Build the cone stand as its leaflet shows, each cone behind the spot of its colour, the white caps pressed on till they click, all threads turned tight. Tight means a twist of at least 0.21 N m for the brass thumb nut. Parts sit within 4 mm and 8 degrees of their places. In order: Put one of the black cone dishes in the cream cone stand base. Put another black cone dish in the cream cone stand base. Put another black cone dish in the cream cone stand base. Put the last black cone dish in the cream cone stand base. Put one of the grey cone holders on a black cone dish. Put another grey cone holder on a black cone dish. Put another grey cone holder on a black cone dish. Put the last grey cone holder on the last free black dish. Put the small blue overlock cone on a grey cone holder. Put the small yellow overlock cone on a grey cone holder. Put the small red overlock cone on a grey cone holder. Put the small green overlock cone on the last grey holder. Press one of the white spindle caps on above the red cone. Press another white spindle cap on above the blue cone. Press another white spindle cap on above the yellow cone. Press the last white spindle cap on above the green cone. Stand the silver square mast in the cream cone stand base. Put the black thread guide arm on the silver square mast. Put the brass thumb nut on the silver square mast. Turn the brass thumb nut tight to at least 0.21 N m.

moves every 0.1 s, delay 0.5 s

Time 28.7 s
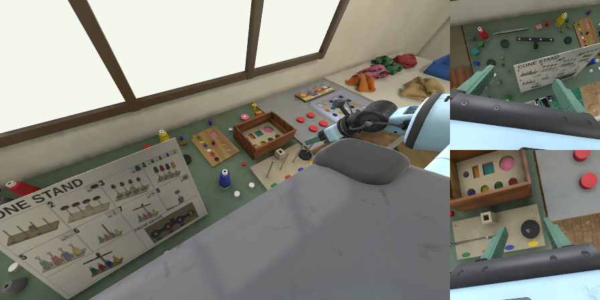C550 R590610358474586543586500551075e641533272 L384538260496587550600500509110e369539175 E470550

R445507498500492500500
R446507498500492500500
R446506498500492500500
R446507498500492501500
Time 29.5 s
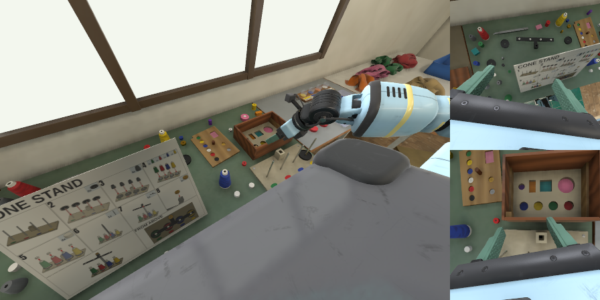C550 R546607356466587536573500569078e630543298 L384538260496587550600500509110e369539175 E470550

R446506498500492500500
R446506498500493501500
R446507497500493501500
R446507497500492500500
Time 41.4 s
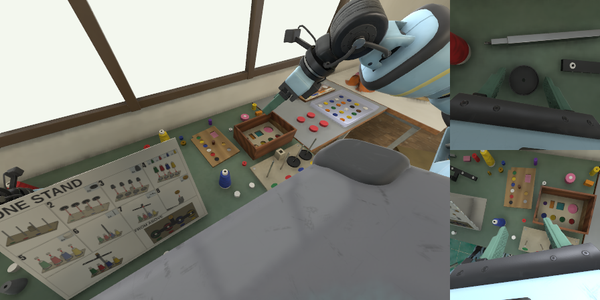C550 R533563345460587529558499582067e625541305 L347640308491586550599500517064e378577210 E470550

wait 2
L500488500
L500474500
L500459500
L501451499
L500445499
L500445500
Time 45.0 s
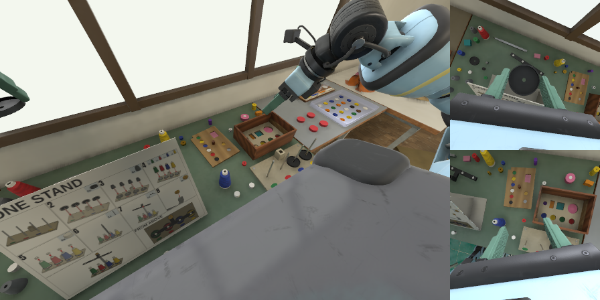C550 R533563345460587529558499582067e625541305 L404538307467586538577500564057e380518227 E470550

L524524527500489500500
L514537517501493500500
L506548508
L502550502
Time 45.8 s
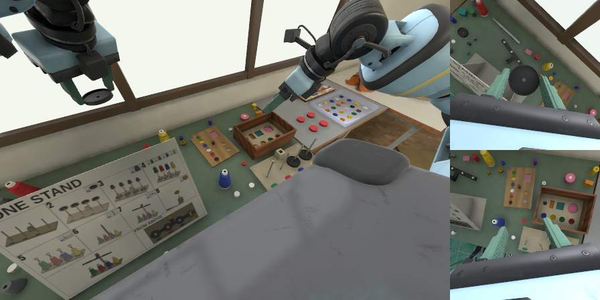C550 R533563345460587529558499582067e625541305 L428547327457587525550500587057e406509252 E470550

hold
hold
B497496493
B491491481
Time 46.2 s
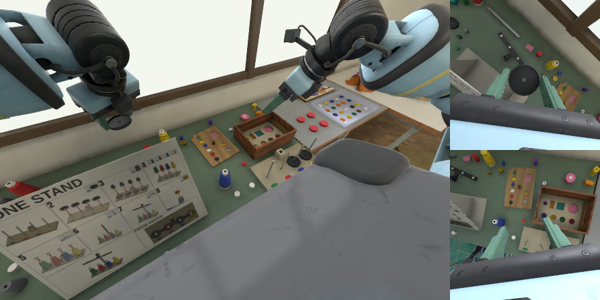C550 R533563345460587529558499582067e625541305 L429565328457587525550500587057e404518254 E470550

B485485468
B479479456
L503499499 B474474446
B470470439
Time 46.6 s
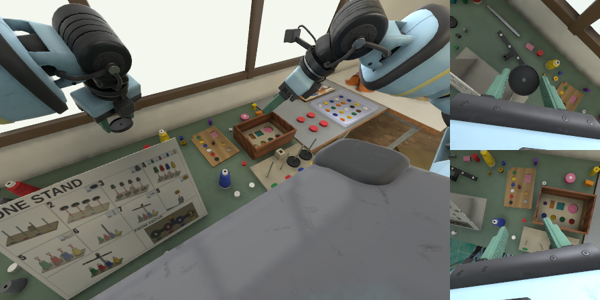C550 R533563345460587529558499582067e625541306 L429566328457587525550500587057e404518254 E470550

B468468434
B466468431
B466469431
B468470435
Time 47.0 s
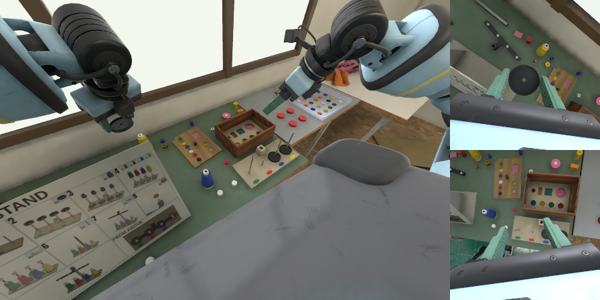C550 R533563345460587529558499582067e621541308 L429566328457587525550500587057e401518252 E470550

B472472440
B476476448
B481481459
B486486471
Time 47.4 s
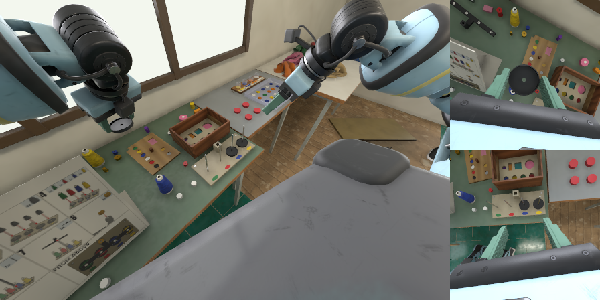C550 R533563345460587529558500582067e620541309 L429566328457587525550500587057e400518251 E470550

B492492484
hold
hold
hold
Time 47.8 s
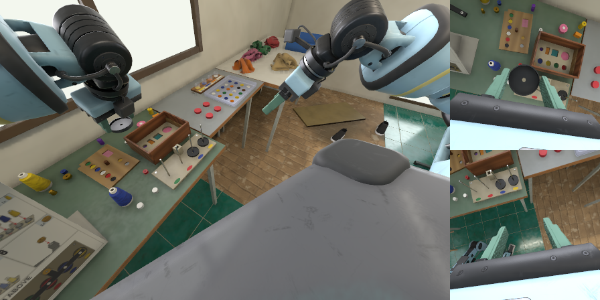C550 R533563345459587529557500582067e621541307 L429566328456587525550500587057e401518252 E470550

hold
hold
hold
hold
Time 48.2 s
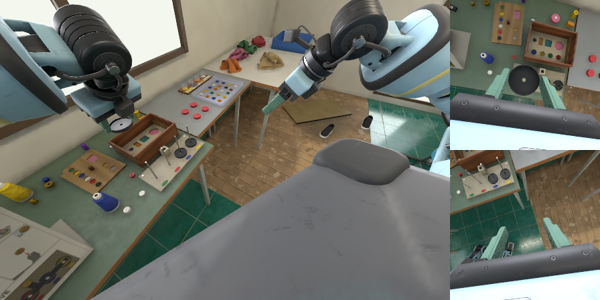C550 R533563345459587529557500582067e625541305 L429566328457587525550500587057e404518254 E470550

hold
L500509500
L500519499
L499532499
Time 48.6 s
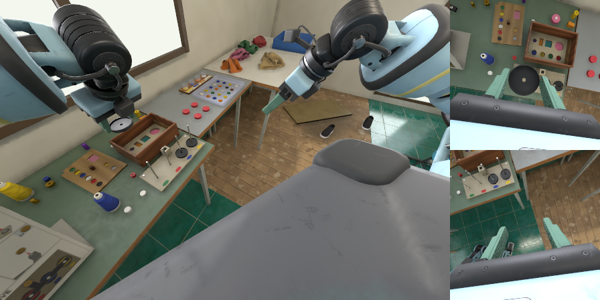C550 R533563345460587529558499582067e625541306 L429566328457587525550500587057e403518254 E470550

L498540499
L498545498
L499545498
L499544499
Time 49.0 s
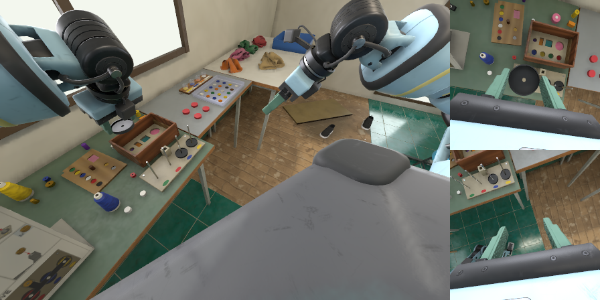C550 R533563345460587529558499582067e625541306 L429569328457587525550500587057e404519254 E470550

L499541499
L499531499500499500500
L500521499
L500510500
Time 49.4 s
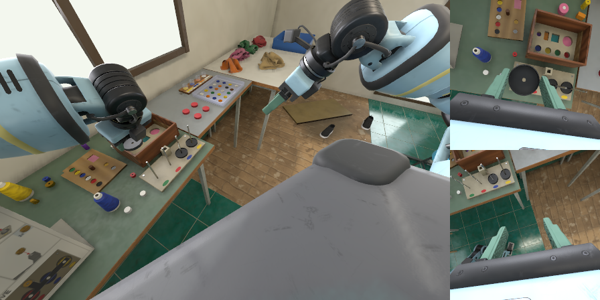C550 R533563345460587529558499582067e625541305 L428586327457587525550500587057e402527255 E470550

hold
hold
L502504501
L504508502e504502503
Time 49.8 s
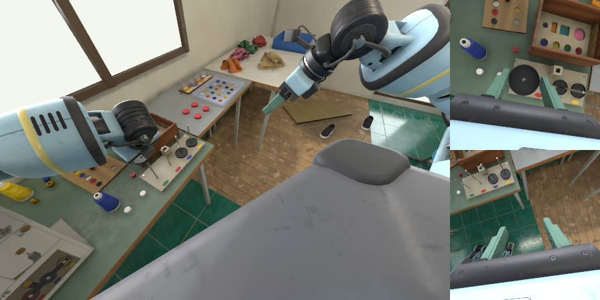C550 R533563345460587529558499582067e625541305 L428602326456587525549500587057e401537257 E470550

L503507502e504500503
L501502501
L500502500
L500505500
L500508500
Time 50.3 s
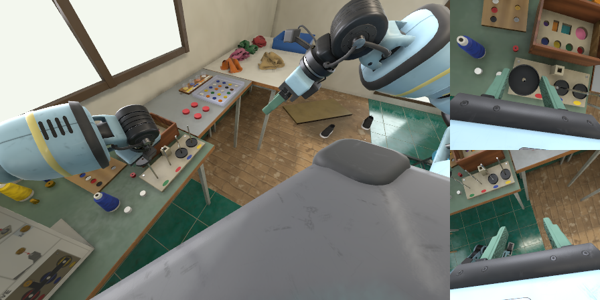C550 R533563345460587529558499582067e625541305 L428604327457587525549500587057e402539257 E470550

L500510500
L500517500
L500527500
L500539500
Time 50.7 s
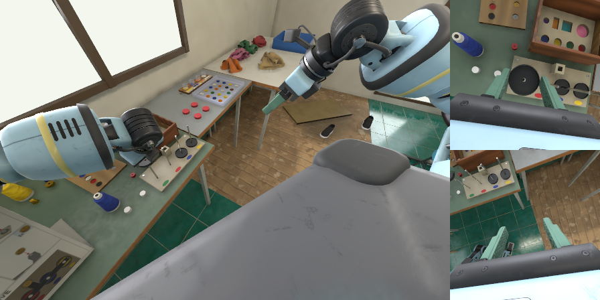C550 R533563345460587529558499582067e625541305 L429606327457587525549500587057e403539258 E470550

L500546500
L500544500
L500536501
L500524500
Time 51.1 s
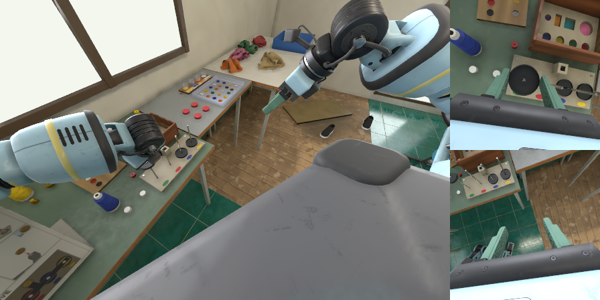C550 R533563345460587529558499582067e625541305 L429612327457587525549500587057e403542258 E470550

L499514500
L499506500
L500502500
hold
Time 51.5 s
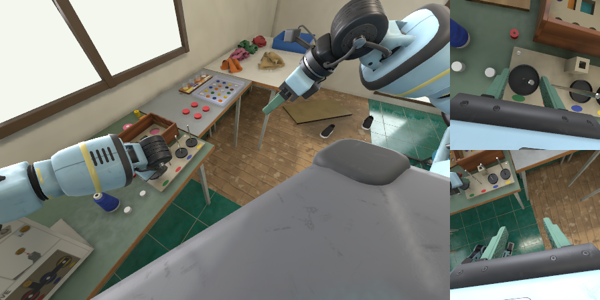C550 R533563345460587529558499582067e625541305 L429630327456587524549500587057e406553259 E470550

hold
L500501500500500500510
hold
hold
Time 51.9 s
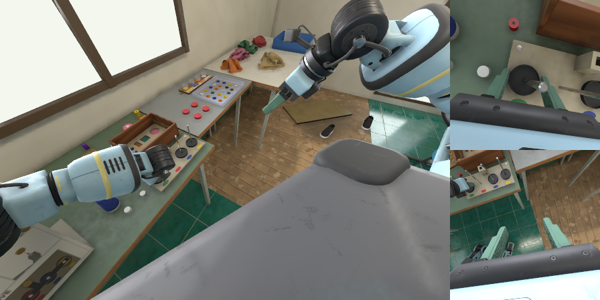C550 R533563345460587529558499582067e625541305 L429637327456587525550500587057e407557260 E470550

hold
L500493500
L500481500e496485500
L500467500
L500455500
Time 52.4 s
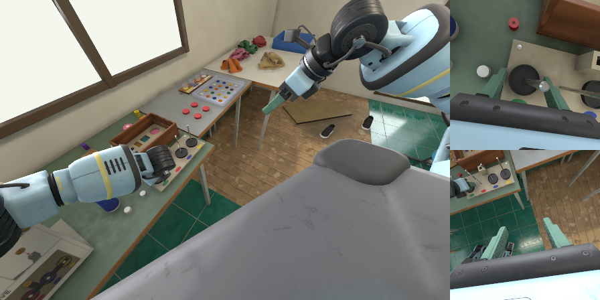C550 R533563345460587529558500582067e625541305 L429637327456586525550500587067e408557260 E470550

L500447500
L500445499
L500445499
L500446500e497466495
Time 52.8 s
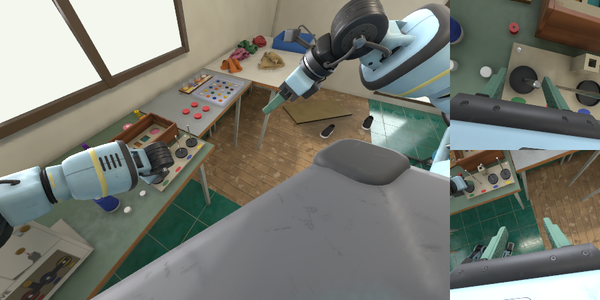C550 R533563345460587529558499582067e625541305 L429632327456586525550500587067e407555260 E470550

L500446500e499467495
L501445500
L500446499
L498445499
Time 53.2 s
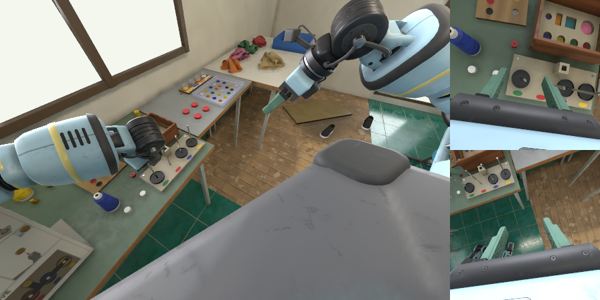C550 R533563345460587529558500582067e625541305 L429609327456586525550500587067e403542258 E470550

L490451496500500500511
L477460491500499500500
L463475486
L454492482500498500500
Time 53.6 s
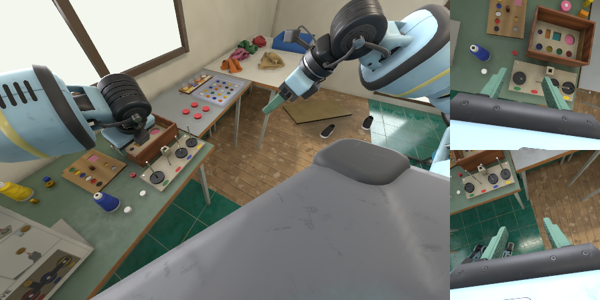C550 R533564345460587529558500582067e625541305 L429585327456586525549500587067e402529256 E470550

L450504480
L449508480500498500500e471505468
L450508480500498500500e474504467
L450507480500498500500
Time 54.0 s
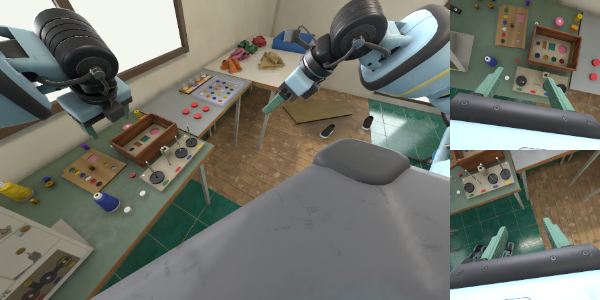C550 R533564345460587529558500582067e625541305 L422565324456586525549500587078e399519251 E470550

L450508479500498500500
L449509479500498500500
L450509479500497500500
L451509478
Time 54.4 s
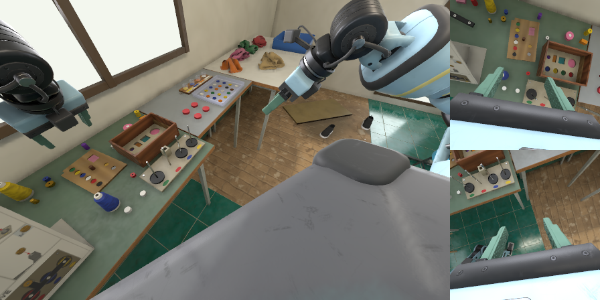C550 R533563345460587529558500582067e625541305 L401566315456587523546500589078e387520238 E470550

L452508475500498500500e487506466
L453509473500498500500
L454509472500498500500
L455509470500497500500
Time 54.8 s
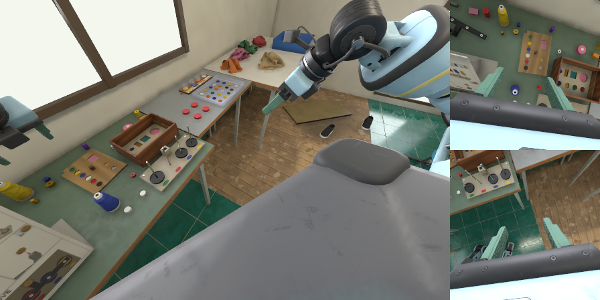C550 R533564345460587529558500582067e625541305 L378570306455587522544500590078e377524223 E470550

L456509469500497501500
L457510468500498501500
L457510468500498500500e497507472
L457510467500497500500e499504472
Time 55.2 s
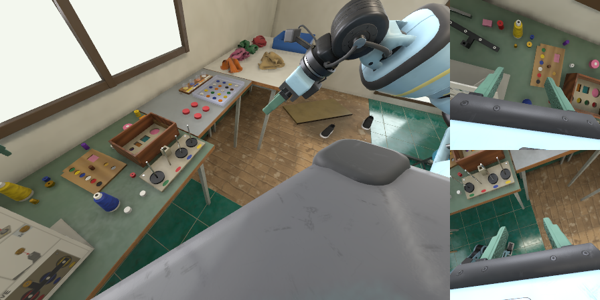C550 R533563345460587529558500582067e625541305 L358574295455587521541500591078e371527209 E470550

L458509466500497500500
L459510464500498500500
L462512462500498500500
L464510460501497500500
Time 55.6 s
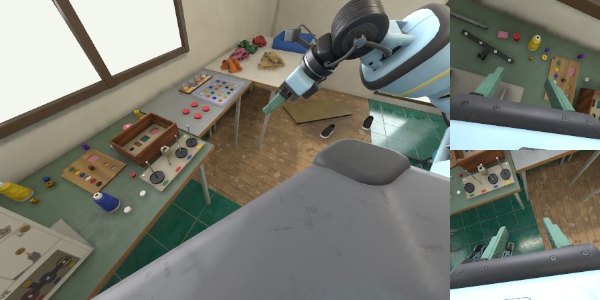C550 R533563345460587529558500582067e625541305 L338578281454587519538500593078e368532195 E470550

L466510458500497500500
L468511456500497501500
L470511456500497501500
L471511455500497500500
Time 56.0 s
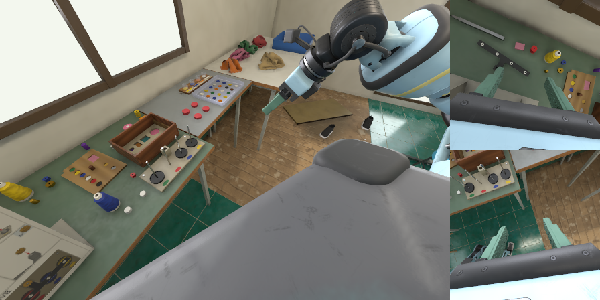C550 R533563345460587529558500582067e625541305 L320583265453587517534500594078e368535184 E470550

L472511455500497500500
L473511454
L476511452500498500500
L479511450500497500500
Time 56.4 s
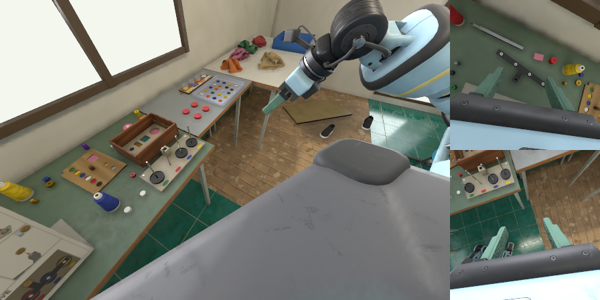C550 R533563345460587529558500582067e625541305 L306587247452587515530500595078e369539172 E470550

L482511449500497500500
L484510449500497501500
L487511448500497501500
L489511447500497500500
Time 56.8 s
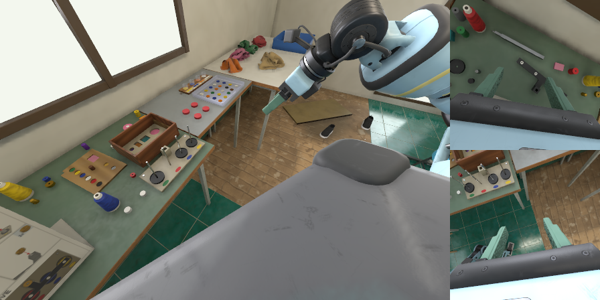C550 R533563345460587529558500582067e625541305 L293592226452587513527500596078e372542163 E470550

L489512447500497500500
L489514448e508505487
Re499503500 L490521453500498500500e505507491
L492532461500498500500
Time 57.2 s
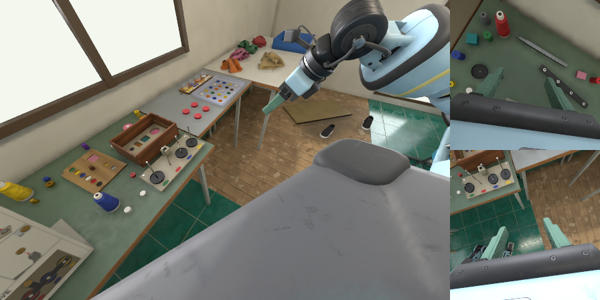C550 R533563345460587529558500582067e625541305 L286597204451587511523500597078e375543154 E470550

L494541474501498500500
L497550486500499500500
L499545495
L499534498
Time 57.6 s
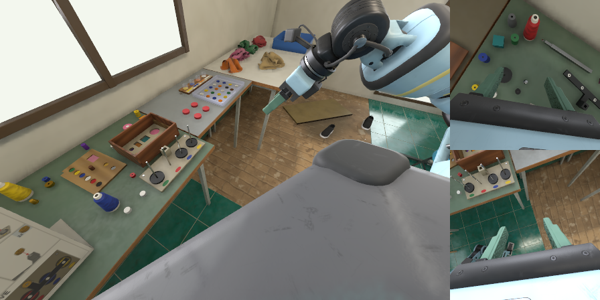C550 R533563345460587529558500582067e625540305 L282602180451587509519500598078e379544147 E470550

L500520499
L500509500
hold
hold
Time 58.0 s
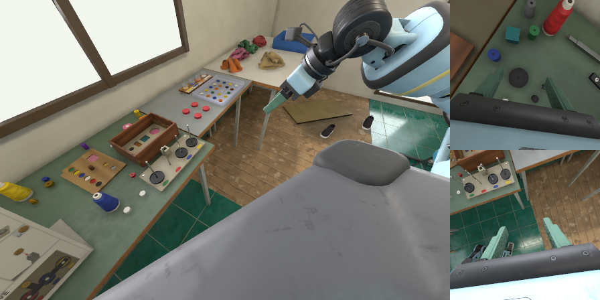C550 R534562345460587529558499582067e625541305 L280621170451587509518500598078e378546149 E470550

hold
L500510498
L499521496500499500500
L498524497
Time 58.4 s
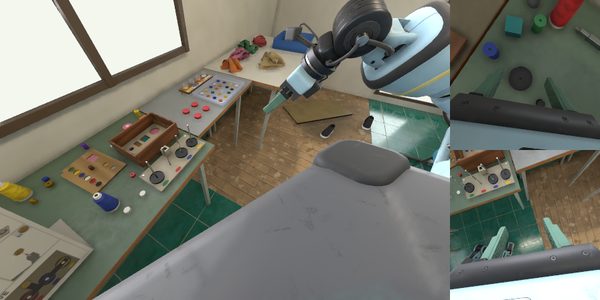C550 R534562345460587529558499582067e625541305 L280628170451587509518500598078e376547154 E470550

L499521499500500501460
L500513500500500501460
L500506499500500500460
L500501500500500500460
L500502500499500499490
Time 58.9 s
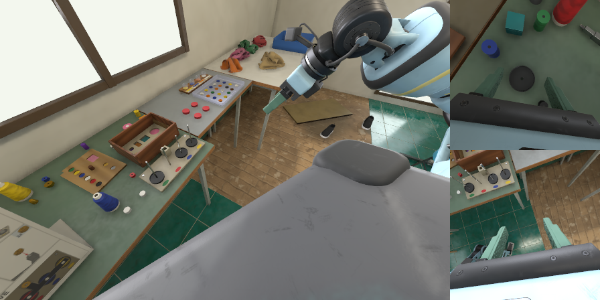C550 R533562345460587529558499582067e625541305 L280633169451587509517500599078e374549157 E470550

L500502501500500499490
L501501501500500500490
hold
hold
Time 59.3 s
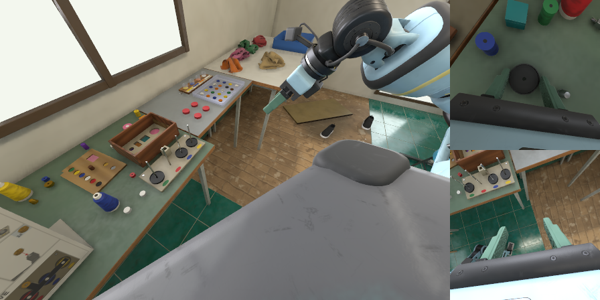C550 R533562345460587529558499582067e625541305 L279638169450586509517500599057e373552161 E470550

L500501500
hold
hold
L500489500
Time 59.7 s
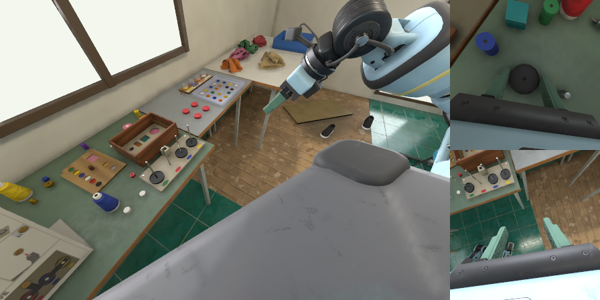C550 R533563345460587529558499582067e625541305 L279638169450586508517500599057e373552161 E470550

L501475501
L501461501
L501452500
L501447499500501499500
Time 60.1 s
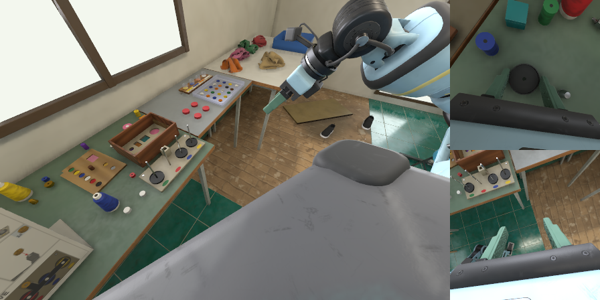C550 R533562345460587529558500582067e625541305 L279638169450586508517500599057e373552161 E470550

L500446499
L500446500500500500500
L500445500
L500445499
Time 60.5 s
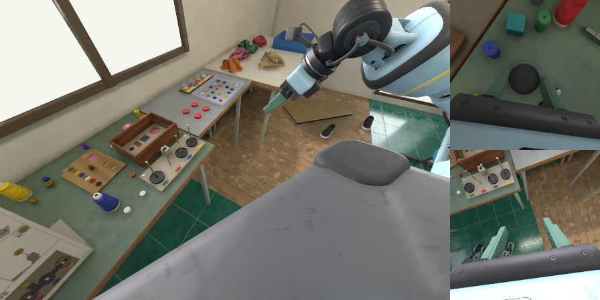C550 R534562345460587529558499582067e625541305 L279629169450586508517500599057e376548154 E470550

L500446500
L501447501
L503447504500501500500
L512454514
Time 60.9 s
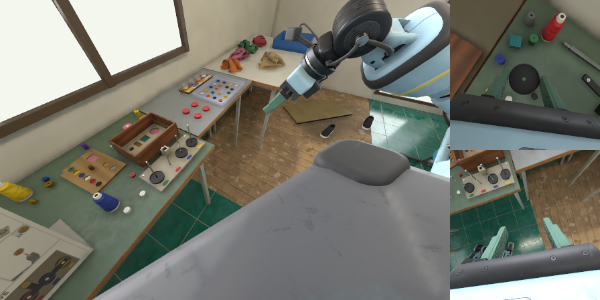C550 R533562345460587529558499582067e625541305 L280605169451587508517500599057e380545145 E470550

L522464525500501500500
Re500499500 L530478533500502500500e506503491
L535492539500503500500e506505489
L538500541500503499500e506504491
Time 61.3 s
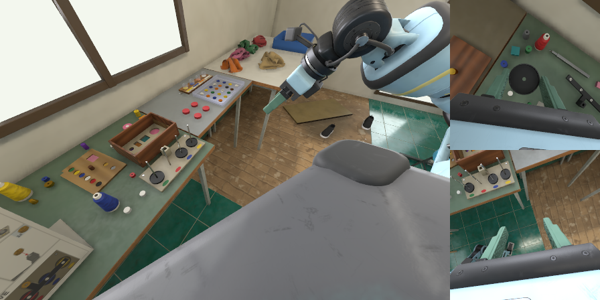C550 R533562345460587529558499582067e625541305 L280581169451587508517500599057e381542144 E470550

L538502542500503499500e503502495
L538503542500503499500
L539502543500503499500
L539503542500503499500
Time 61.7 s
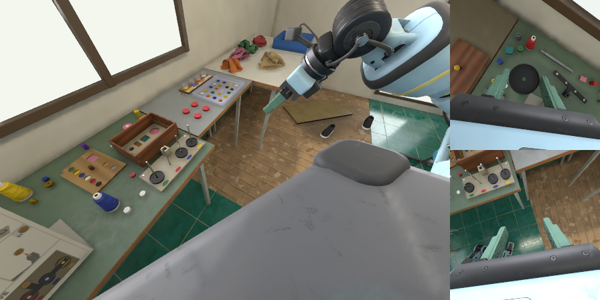C550 R533563345460587529558499582067e625541305 L288565178450586509519500598057e382542143 E470550

L539503542500503499500
L538502542500503499500
L538502542500503499500
L538502542
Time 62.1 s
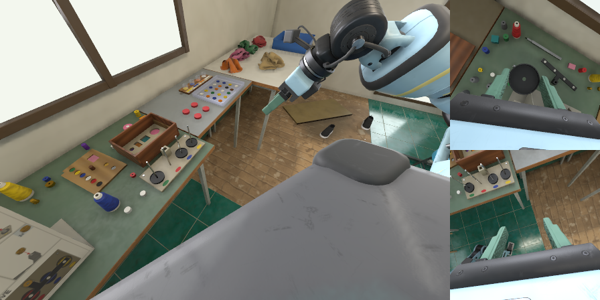C550 R533563345460587529558499582067e625541305 L304565196450586511522500598057e384544140 E470550

L538501541500502499500
L537500540500503499500
L538501540500503499500
L538501541500503499500
